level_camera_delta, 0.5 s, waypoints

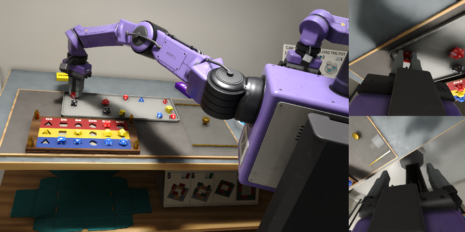R 448 405 963, 0 100 0, 99 0 -15, 94. L -253 631 1138, 0 100 1, 90 1 -44, 20. Base. Camera 1519, 10 50 86, 98 -19 0

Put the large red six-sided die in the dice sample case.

R500500500 L501458487500493500495 B500500500
